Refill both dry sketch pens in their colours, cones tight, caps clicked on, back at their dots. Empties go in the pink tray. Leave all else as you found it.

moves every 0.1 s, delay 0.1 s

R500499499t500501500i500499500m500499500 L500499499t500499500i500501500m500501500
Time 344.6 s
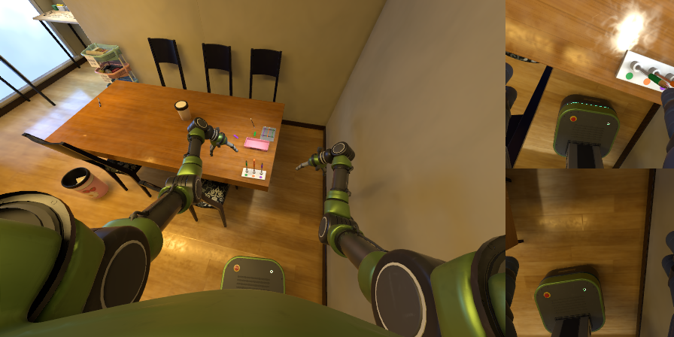C557 R579698376502599516599501483126t500425646i512574647m488574647e568645281 L455694405508599510599491508126t500575645i512426647m488426647e439631311

R497498498501499500500t500503501i500498501m500498501 L501497498502501501500
R493497496502497501500t500507503i500495502m500495502 L502495497506503502500
R486495492504494502500t500504501i500497501m500497501 L503491495513507504500t500496501i500503501m500503501
R478493487506492503500t500515504i500489503m500489503 L505487493519512507500t500487504i500510503m500510503
R471492483508489504500t500500498i500498499m500498499 L506483492525516510500t500495500i500505500m500505500
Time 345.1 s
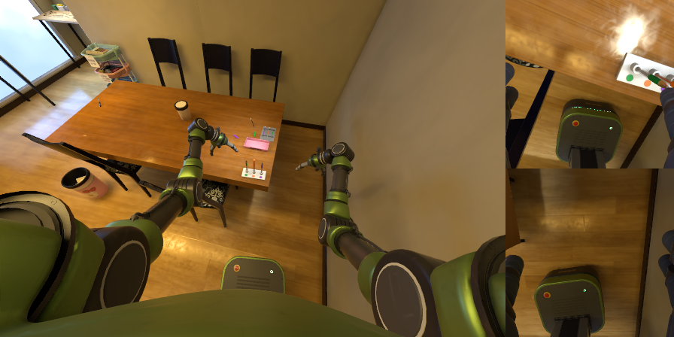C557 R577698375501598518599502486123t500430648i512570648m488570648e568646279 L455693404507599516600492504126t500573646i512427647m488427647e440634308

R467492481510488505500t500499497 L507481491528518512500
R465492479510487505500t500496496i500502497m500502497 L507480491530519513500t500501497i500500498m500500498
R465493478510487505500t500501498i500499498m500499498 L508480491530519514500t500500499i500499499m500499499
R465492478511487505500t500504500i500497499m500497499 L507480492530519515500t500489502i500509502m500509502
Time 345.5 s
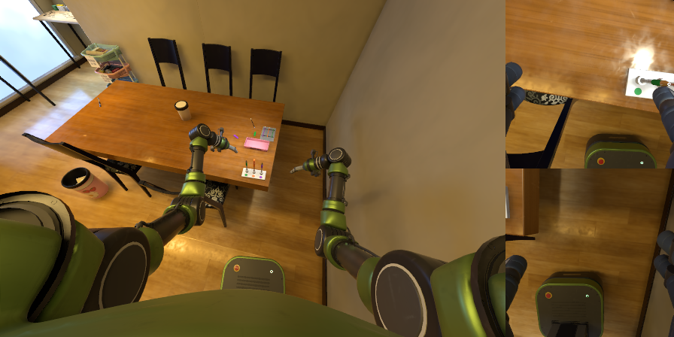C557 R567695369493596527600508500117t500433646i512567647m488567647e564650271 L457687403501590544599507484117t500568646i512433647m488433647e443643295

R465492477511487506500t500505500i500496500m500496500 L507481492530520515500t500496500i500504500m500504500
R465492476511488506500t500506500i500495500m500495500 L507481492530520516500t500496500
R466491475511488506500t500505500i500495500m500495500 L507481492529520517500t500499499i500501499m500501499
R466491474511489506500t500505500i500495500m500495500 L507481492528519518500t500497499i500503499m500503499
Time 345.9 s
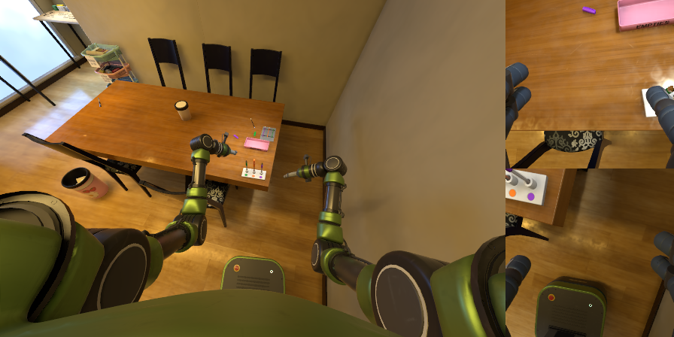C557 R555693363482591537598513516108t500438645i512563647m488563647e560653261 L460681401500570572590532469106t500561646i512438647m488438647e444650281

R467490473512489506500t500505500i500495500m500495500 L507481493528519519500i500504499m500504499
R467490472512489506500t500505500i500495500m500495500 L506481493528519520500t500496500i500504500m500504500
R468490471512490506500t500505500i500495500m500495500 L506481493528520521500t500495500i500505500m500505500
R469489471512490506500t500505500i500495500m500495500 L506480493527519522500t500495500i500505500m500505500
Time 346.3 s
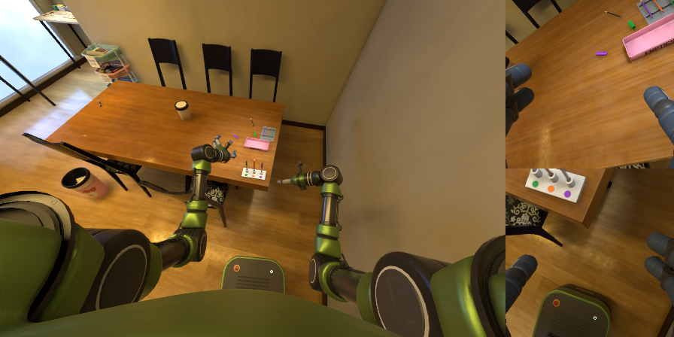C557 R543689354471584546594516530096t500444645i512557646m488557646e557655250 L462674400506544590572561466099t500558646i512442646m488442646e445653270

R470489470512491506500t500505500i500495500m500495500 L506481494526519522500t500496500i500506500m500506500
R470488470512491506500t500505500i500495500m500495500 L506481494526518523500t500495500i500505500m500505500
R471488469512491507500t500505500i500495500m500495500 L506481495525518524500t500495500i500505500m500505500
R472488469513491507500t500505500i500495500m500495500 L506481494525518525500t500495500i500505500m500505500
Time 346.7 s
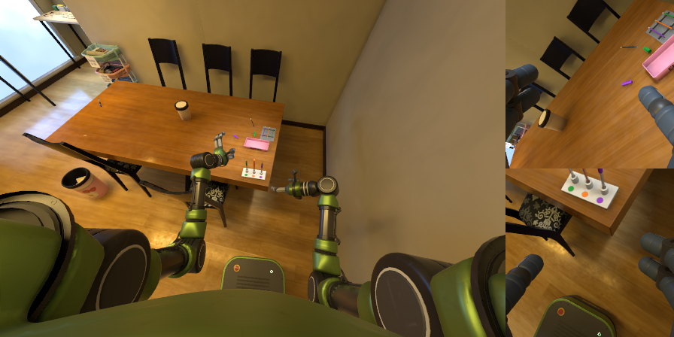C557 R533686345461575553589517542085t500449645i512551646m488551646e554656238 L464667399519518597546585475088t500553646i512448647m488448647e445655263

R474487468513492507500t500505500i500495500m500495500 L506480495525517525500t500495500i500505500m500505500
R475487468513492506500t500505500i500495500m500495500 L506480494524517526500t500495500i500505500m500505500
R476487467512493507500t500505500i500495500m500495500 L505480494524516527500t500495500i500505500m500505500
R476487467513493507500t500505500i500495500m500495500 L505479495523515527500t500495500i500505500m500505500
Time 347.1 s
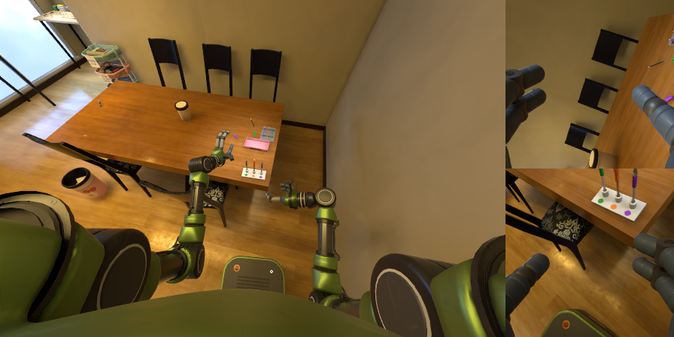C557 R524681335450563559583516553073t500455645i512546646m488546646e552655226 L467660397536498593516599495076t500547646i512453646m488453646e445655260

R478486467513494507500t500505500i500495500m500495500 L505479495523515528500t500495500i500505500m500505500
R479486466513494507500t500505500i500495500m500495500 L506479495523514529500t500495500i500505500m500505500
R480486466513494507500t500505500i500495500m500495500 L506479495522514529500t500495500i500505500m500505500
R481486466513495507500t500505500i500495500m500495500 L506479495522513530500t500495500i500505500m500505500
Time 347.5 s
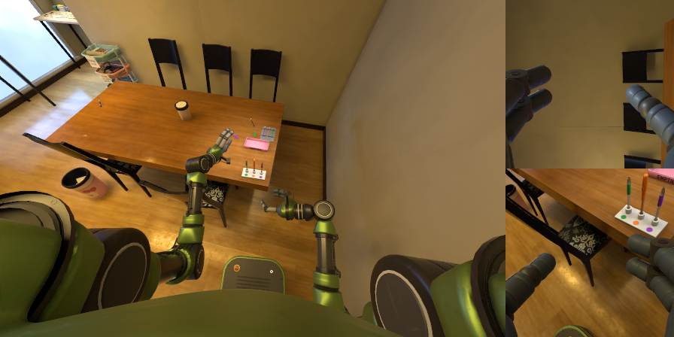C557 R516677324441550564578514561062t500461645i512540646m488540646e551652214 L469653396554490584485597522065t500541646i512459646m488459646e444655260

R483486466513495507500t500505500i500494500m500494500 L506478496521512530500t500495500i500506500m500506500
R484486466513496507500t500505500 L506478496521511531500t500495500i500505500m500505500
R485486466513496507500t500505500i500494500m500494500 L507478495521510531500t500495500i500506500m500506500
R487486466513496507500t500505500i500495500m500495500 L507477495521509532500t500495500i500505500m500505500
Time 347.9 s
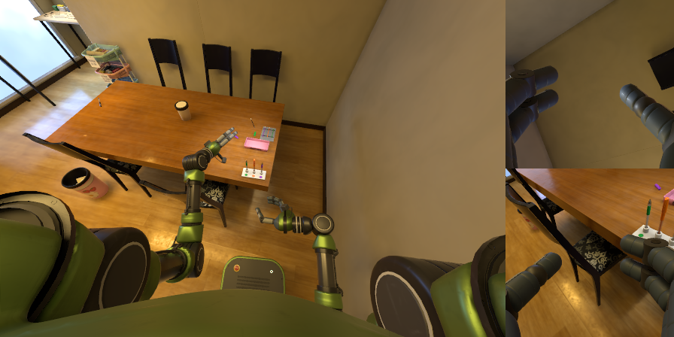C557 R510672313434535566573511567051t500466645i512534646m488534646e551648202 L471646394569492572459578547054t500536646i512465647m488465647e444655261

R488486465513496507500t500505500i500495500m500495500 L507478494520508533500t500495500i500506500m500506500
R489486466513497507500t500505500i500495500m500495500 L507477495519507533500t500495500i500505500m500505500
R490487466513498507500t500505500i500494500m500494500 L507477494519507533500t500495500i500506500m500506500
R492488467512498507500t500505500 L508476494519506533500t500495500i500505500m500505500
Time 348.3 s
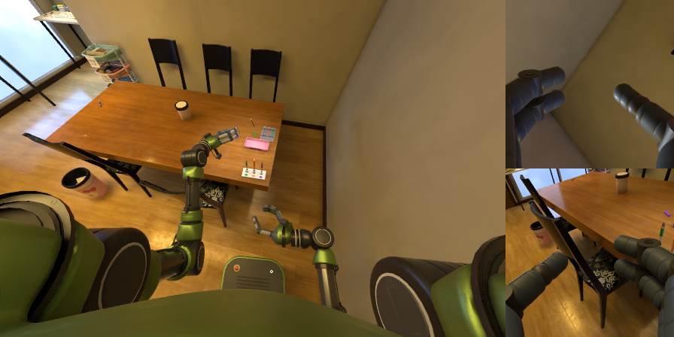C557 R506667302429520568570506571039t500472645i512529646m488529646e551643192 L474639393576504564441545567042t500530646i512471647m488471647e444655263

R494490469512499507500t500505500i500495500m500495500 L508477494519505534500t500495500i500505500m500505500
R495492473510499506500t500505500i500495500m500495500 L508478494518504533500t500495500i500505500m500505500
R496495479508499504500i500495500m500495500 L507479495517503532500t500495500i500505500m500505500
R498497487505499503500t500503499i500498499m500498499 L506482495514502527500t500495500i500505500m500505500
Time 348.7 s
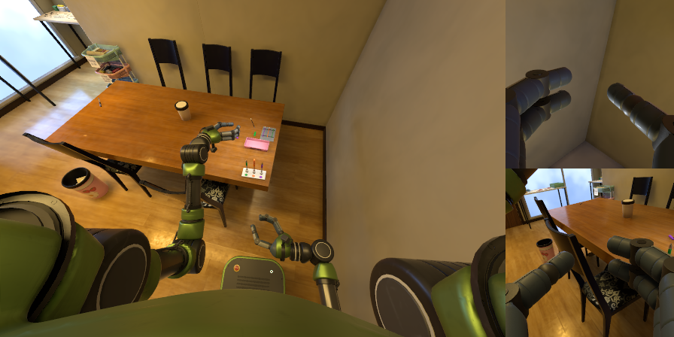C557 R503663292427505568569502573028t500478645i512523646m488523646e552637184 L476632391576521562436505576030t500524646i512477647m488477647e445655264

R499499493t500512495i500491497m500491497 L505486496511501521500t500496500i500505500m500505500
Rt500504499i500497499m500497499 L503491497507500513500t500491497i500507498m500507498
Rt500509497i500493498m500493498 Lt500483493i500513496m500513496
Rt500493503i500503502m500503502 Lt500496499i500503499m500503499
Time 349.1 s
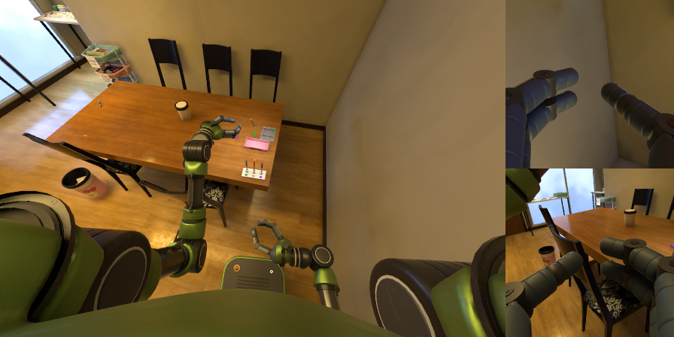C557 R503662289427500568568500573013t500487643i512516645m488516645e552636182 L478627390569532565439478576019t500518645i512483646m488482646e446654265

L500499499t500505502i500497501m500497501
hold
Li500496502m500496502
hold
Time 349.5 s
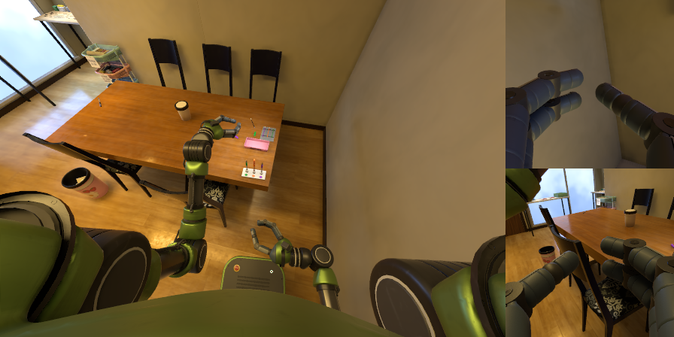C557 R503662289427500568568500573021t500481645i512518646m488518646e552636182 L478627390569533565440476576014t500516645i512485646m488485646e446655265

hold
R500499499
L500499498
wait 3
L500499499
B499499505
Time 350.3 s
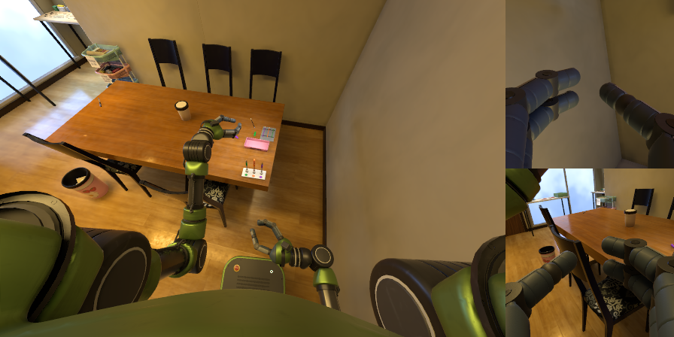C557 R503662289427500568568500573022t500480646i512519647m488519647e552636182 L478627390569533565440476576018t500518645i512483647m488483647e446655265

B496496517
B492492534
B489488550
B486485562
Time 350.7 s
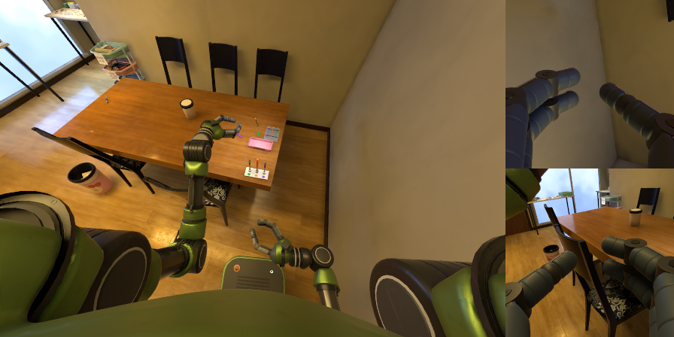C558 R504663288426500567567500574022t500480646i512519647m488519647e554637181 L479628389568533565439476576018t500518645i512483647m488483647e447655263

B485483568
B484482570
B485483567
B487486559
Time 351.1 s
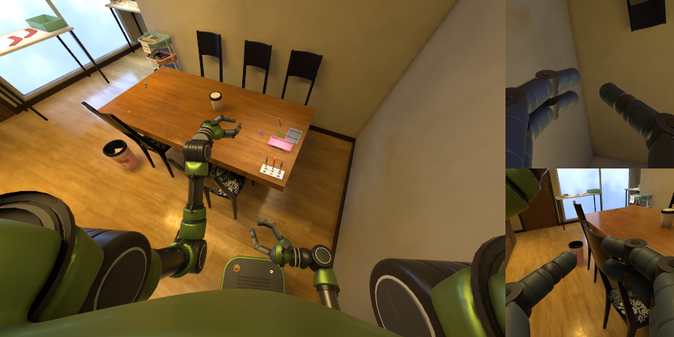C557 R506662289425500567567500575022t500480646i512519647m488519647e558636183 L479627389568532566438476575018t500518645i512483647m488483647e449655264

R500500500 B490489546
B494493530
B498497513
B502497504
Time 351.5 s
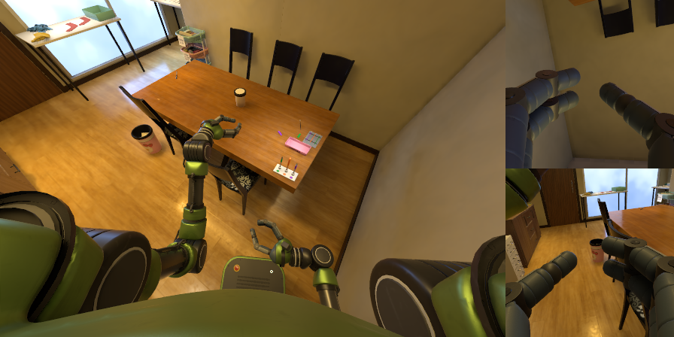C557 R507662287425500567567500575022t500480646i512519647m488519647e559635181 L481626387568532566438476575018t500518645i512483647m488483647e450654262

B506492503
B511486506
B516480509
B520474512
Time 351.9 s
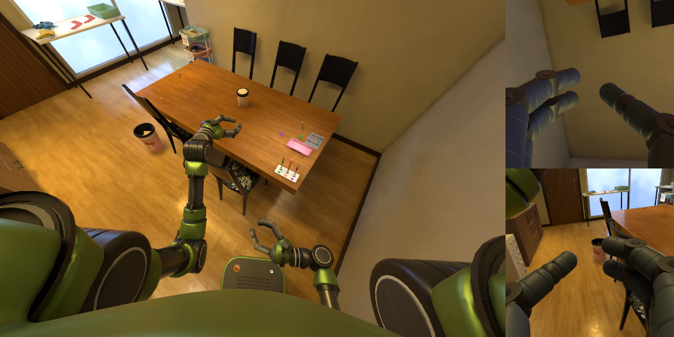C557 R509662287426500567567500574022t500480646i512519647m488519647e561635181 L483626388568532566439476575018t500518645i512483647m488483647e453654263

R504500501500500500500 B524468514
B528463516
B532459519
B536455521
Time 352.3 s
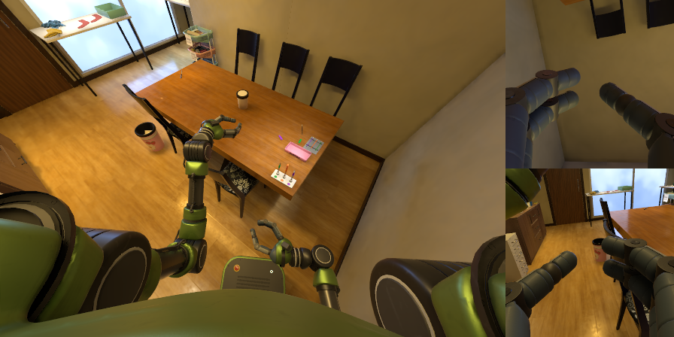C557 R511661291427500568568500573022t500480646i512519647m488519647e560635184 L487626392569532565440476576018t500518645i512483647m488483647e454654268

B539452523
B541449524
B543446525
B545444526
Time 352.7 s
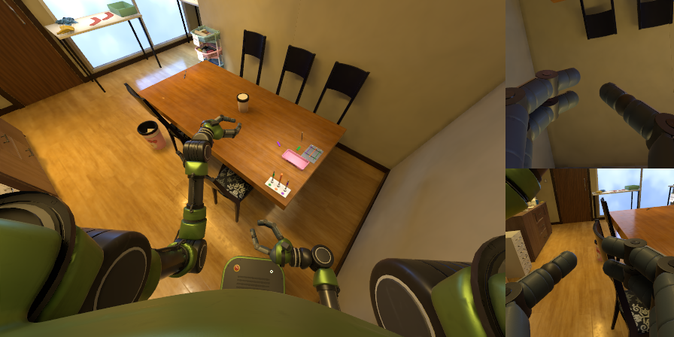C557 R506661291426500567567500574022t500480646i512519647m488519647e557635185 L481626393568532566439476575018t500518645i512483647m488483647e449654267

B546443527
B546442527
B547442527
B547442527
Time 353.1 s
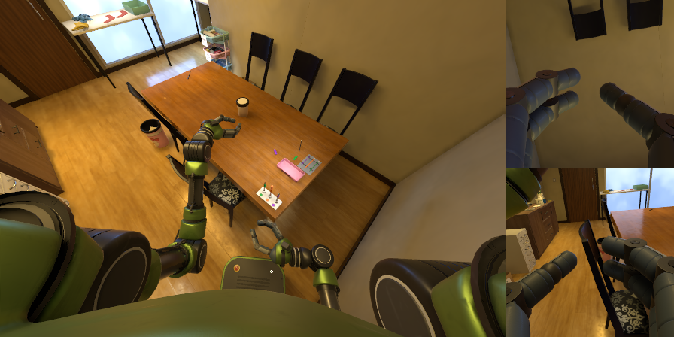C557 R509662293426500568568500574022t500480646i512519647m488519647e559635187 L484626395568533565439476576018t500518645i512483647m488483647e452654269

B546443527
B544445526
R499500499 B542447525
B540450523
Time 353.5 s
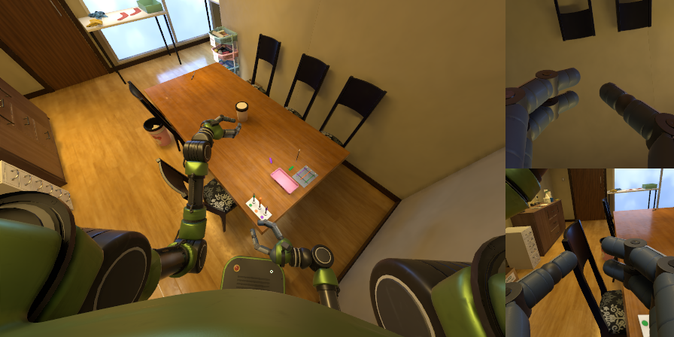C557 R505663292428500569569500572022t500480646i512519647m488519647e553637184 L483628393570533564441476577018t500518645i512483647m488483647e448656269

B537453522
B534457520
B530461518
B527466516
